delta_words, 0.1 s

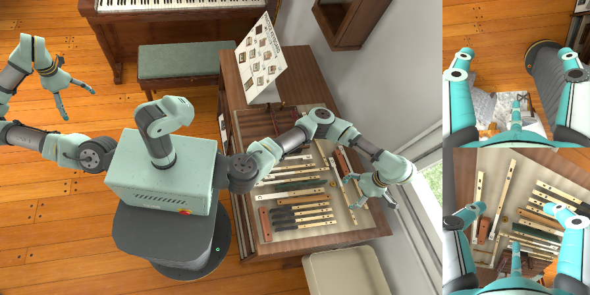R 575 911 296, -1 100 -1, -100 -1 1, 105, tips 0 -63 147, 51 30 147, -51 29 147. L -540 782 611, 0 100 0, 84 0 54, 142, tips 0 82 147, 71 -41 147, -71 -41 147. Base. Camera 1082, 4 88 47, 100 -5 0

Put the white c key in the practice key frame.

R right 47 down 36 away 31 ccw 3 close 19t500508500i490494500m510494500 L right 0 B500500500
